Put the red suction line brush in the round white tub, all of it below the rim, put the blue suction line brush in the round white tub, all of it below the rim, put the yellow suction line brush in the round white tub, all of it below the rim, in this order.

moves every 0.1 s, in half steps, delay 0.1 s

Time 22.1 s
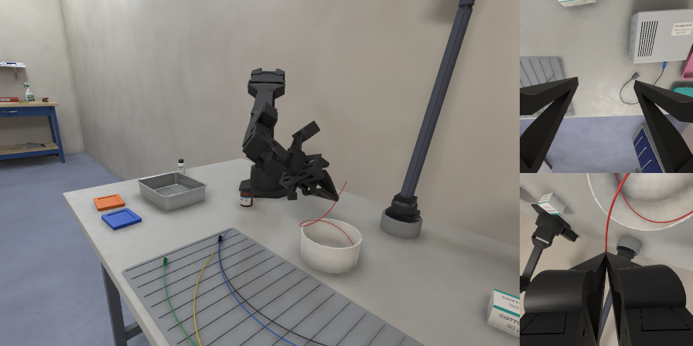C518 R547562387580560505465541584000 L595541304500600501567501425066

R525536473486508548500
R522530474483508546500
R520522477481508540500
R515510481483506529500
R510498487486504520500
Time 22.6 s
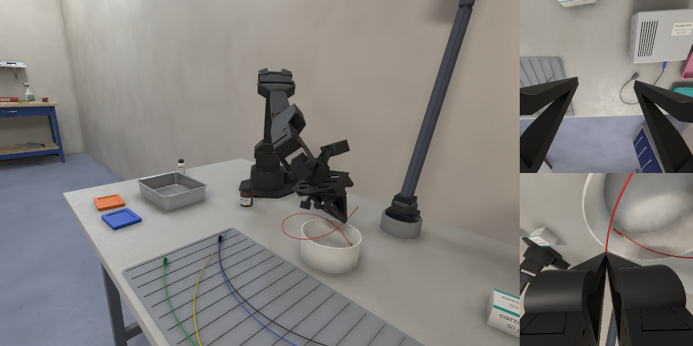C518 R551574383559581498458533585000 L595541304500600501567501425066

R505486491487502511500
hold
hold
hold
hold
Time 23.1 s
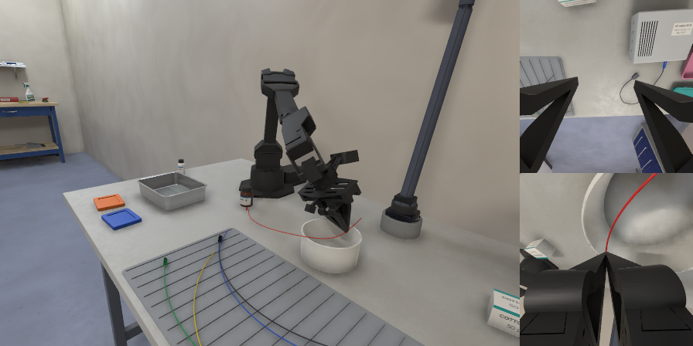C518 R551577382553585495456532584000 L595541304500600501567501425066

hold
hold
hold
hold
hold
R500456500494502506500
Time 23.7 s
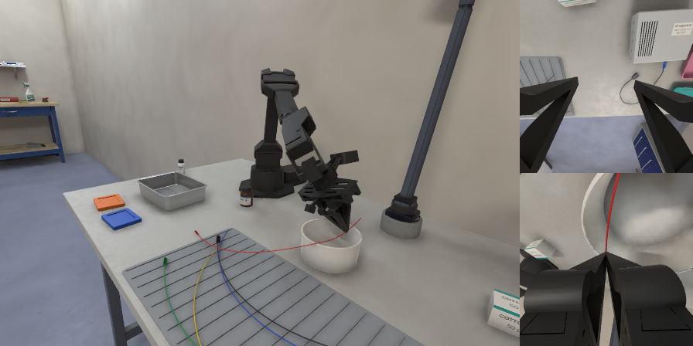C518 R551577382553585495456532584000 L595541304500600501567501425066

R494440503494504515500
R483410509495508529500
R473382515491510539500
R458358524490512545500
R446346533488512544500
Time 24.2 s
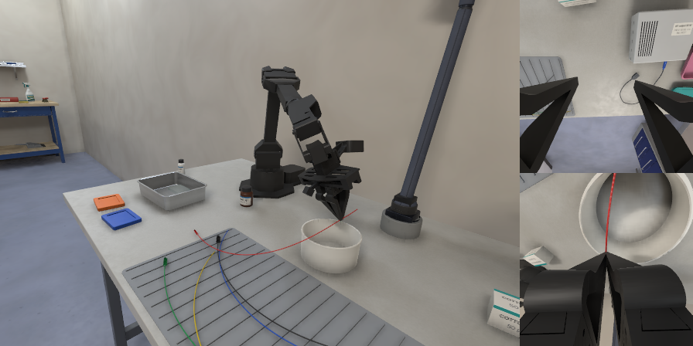C518 R547567386535593495457521588000 L595541304500600501567501425066

R430342541488514541500
R421344545487514539500
R416346549485514533500
R416348553486514529500
R416346553483518525500
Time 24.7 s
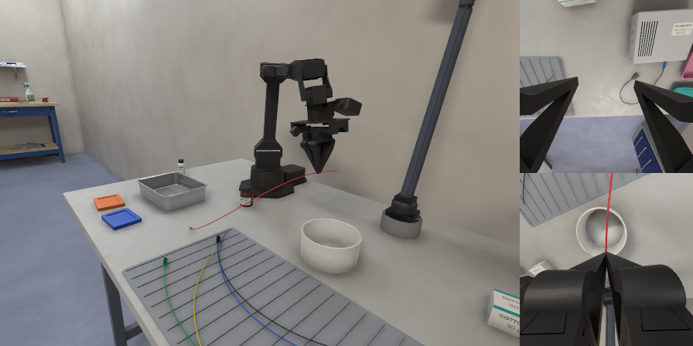C518 R533542395509599490460513591000 L595541304500600501567501425066

R418344554480522519500
R426342552476524514500
R435340553473526510500
R438336552469528505500
R440336551468532500500
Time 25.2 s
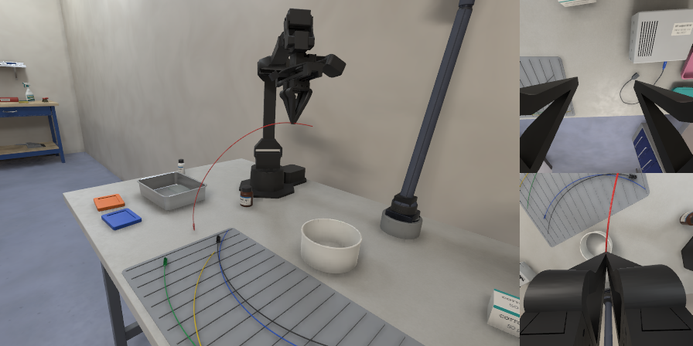C518 R519517404497598480472519594000 L595541304500600501567501425066

R443338550466544492500
R451346545466558483500
R467372534470576471500
R485400522476592461500
R499428509481600452500
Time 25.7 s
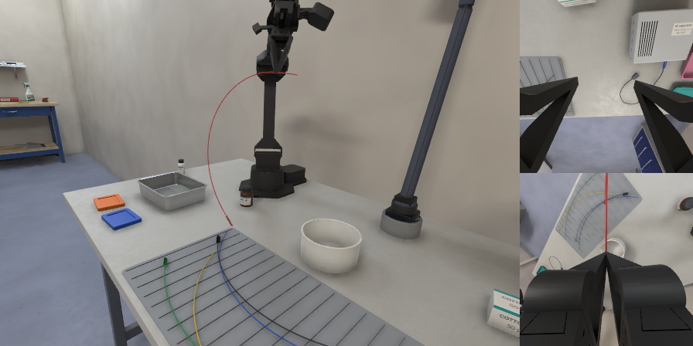C518 R511492411496593464517536592000 L595541304500600501567501425066

R508448498485604450500
R511460493488606449500
R513466494491606448500
R515470495492604449500
R514474496492604449500
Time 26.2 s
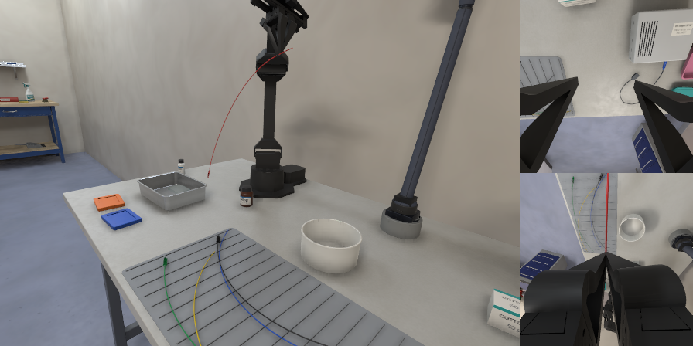C518 R513486410500592461585521549000 L595541304500600501567501425066

R514478499494604450500
R513480501494604450500
R512484503496604451500
R509488505496606451500
R508490507497606452500
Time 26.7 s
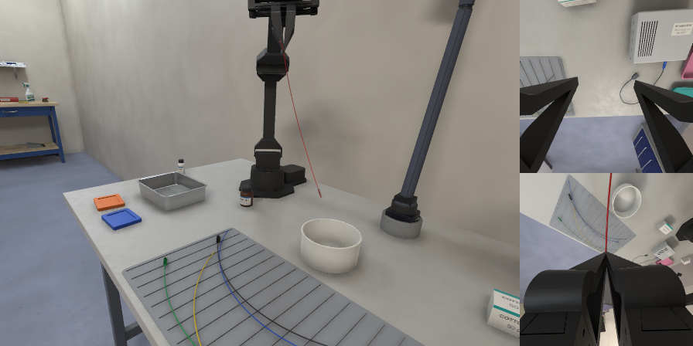C518 R514484409501591459598491482000 L595541304500600501567501425066

R504492509496606454500
R502494513498608455500
R502496517500608456500
R501494522499608458500
R499496525499608458500
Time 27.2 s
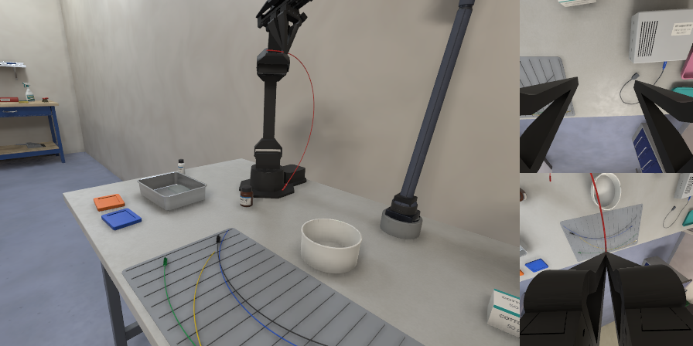C518 R515486410499592462542466416000 L595541304500600501567501425066

R500500528498608460500
R499502530499608462500
R497504529499604465500
R497506529499596469500
R495506529499586474500
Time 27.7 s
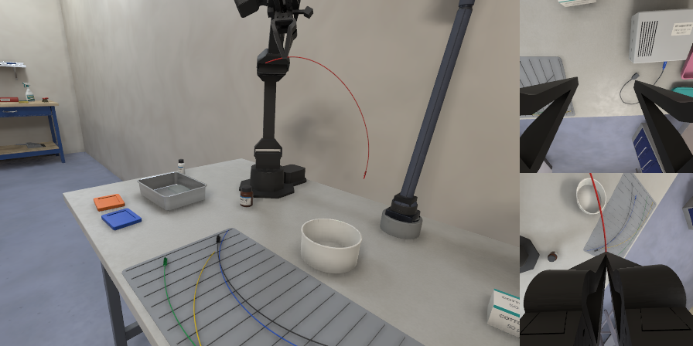C518 R514488413496594465470466411000 L595541304500600501567501425066

R496506528497576477500
R498504524497564482500
R500502521496552486500
R502500517497538489500
R501496514495526493500
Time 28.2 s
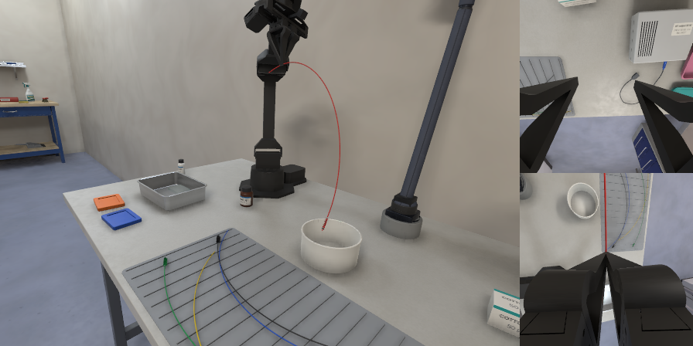C518 R513492416493595470426475438000 L595541304500600501567501425066

R499492513496516495500
hold
hold
hold
hold
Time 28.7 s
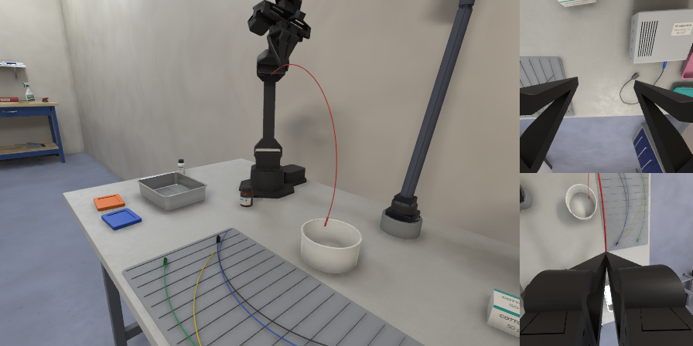C518 R513492417493595471421477443000 L595541304500600501567501425066

hold
hold
hold
hold
hold
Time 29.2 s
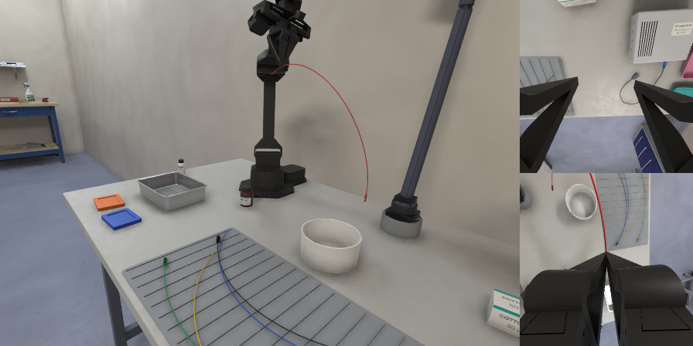C518 R513492417493595471421477443000 L595541304500600501567501425066

hold
hold
hold
hold
hold
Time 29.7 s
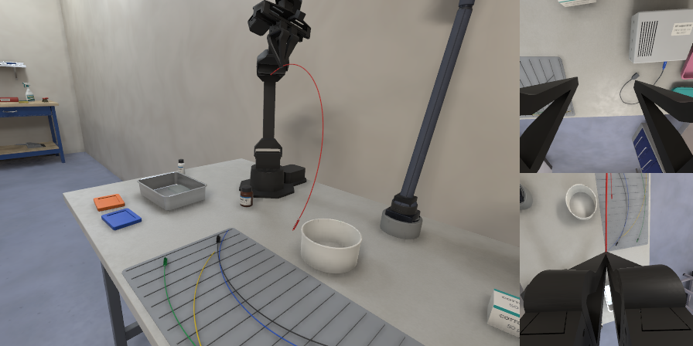C518 R513492417493595471421477443000 L595541304500600501567501425066

hold
hold
hold
hold
hold
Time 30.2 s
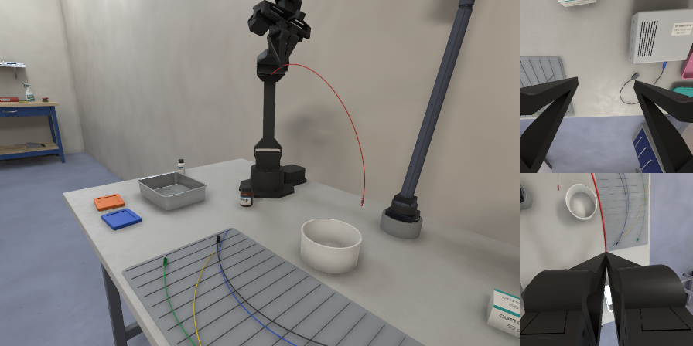C518 R513492417493595471421477443000 L595541304500600501567501425066

hold
hold
hold
hold
hold
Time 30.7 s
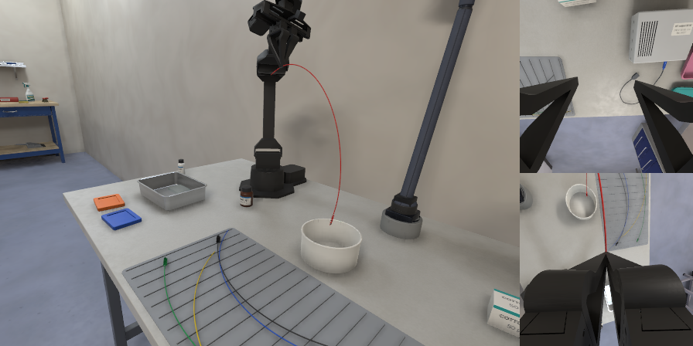C518 R513492417493595471421477443000 L595541304500600501567501425066

hold
hold
hold
hold
hold
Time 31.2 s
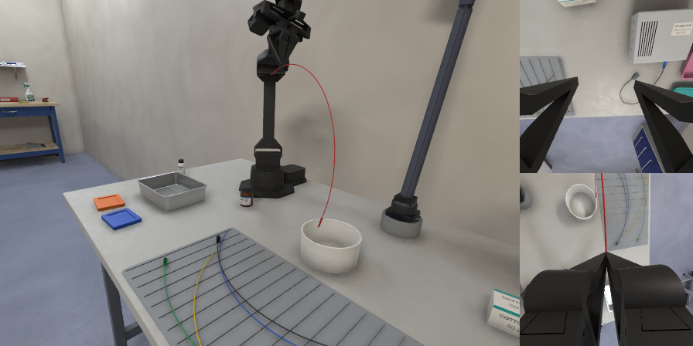C518 R513492417493595471421477443000 L595541304500600501567501425066

hold
hold
hold
hold
hold
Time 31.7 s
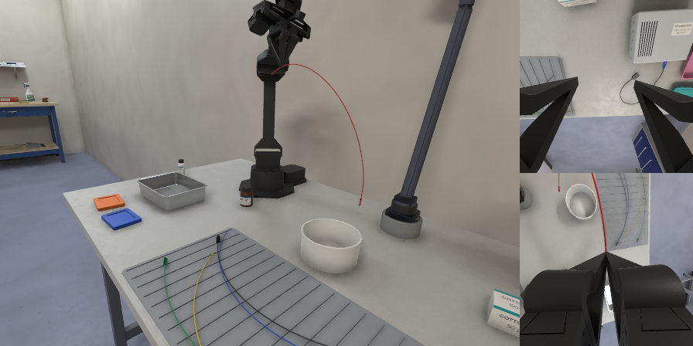C518 R513492417493595471421477443000 L595541304500600501567501425066

hold
hold
hold
hold
hold
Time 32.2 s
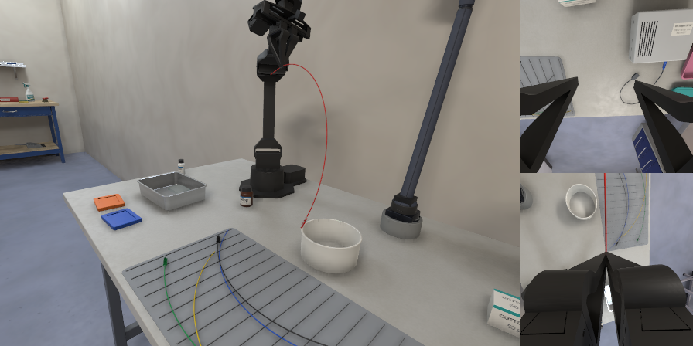C518 R513492417493595471421477443000 L595541304500600501567501425066

hold
hold
hold
hold
hold
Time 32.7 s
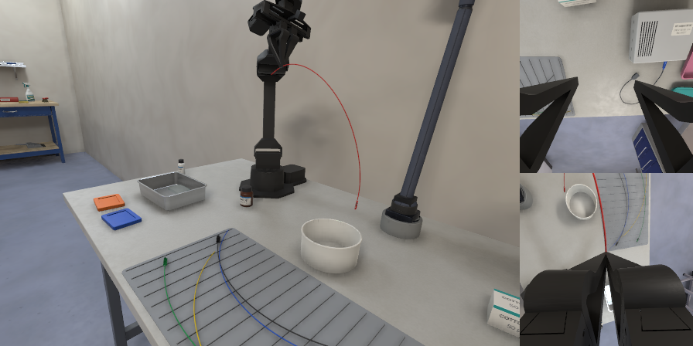C518 R513492417493595471421477443000 L595541304500600501567501425066

hold
hold
hold
hold
hold
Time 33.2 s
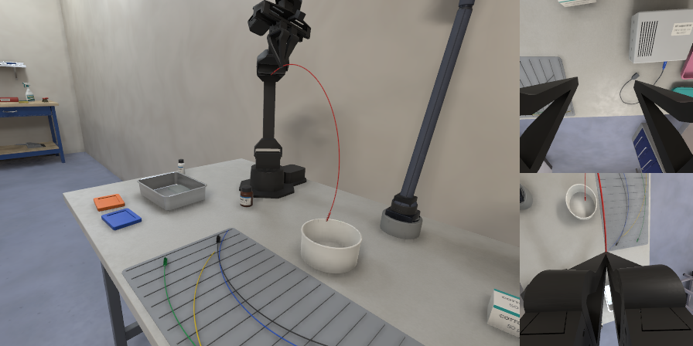C518 R513492417493595471421477443000 L595541304500600501567501425066

hold
hold
hold
hold
hold
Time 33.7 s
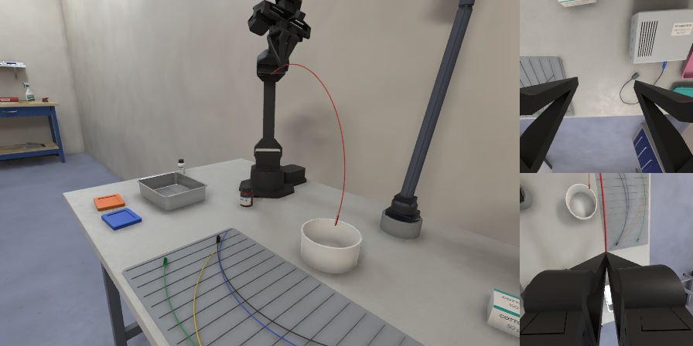C518 R513492417493595471421477443000 L595541304500600501567501425066

hold
hold
hold
hold
hold
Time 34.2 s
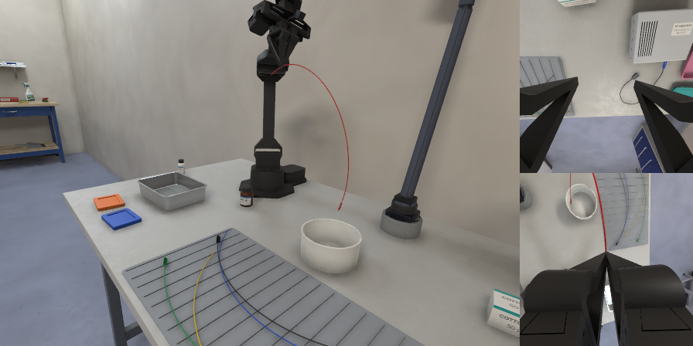C518 R513492417493595471421477443000 L595541304500600501567501425066

hold
hold
hold
hold
hold
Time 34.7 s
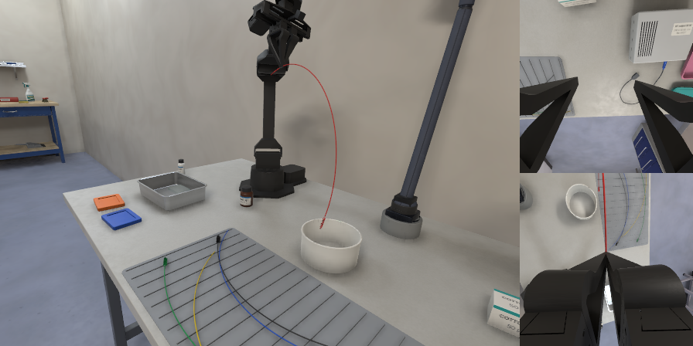C518 R513492417493595471421477443000 L595541304500600501567501425066

hold
hold
hold
hold
hold
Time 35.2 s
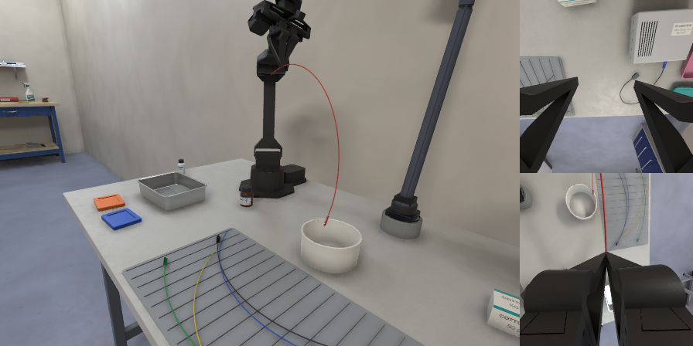C518 R513492417493595471421477443000 L595541304500600501567501425066

hold
hold
hold
hold
hold
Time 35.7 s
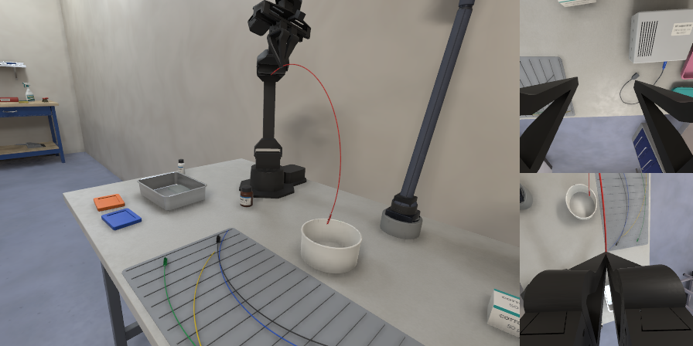C518 R513492417493595471421477443000 L595541304500600501567501425066

hold
hold
hold
hold
hold
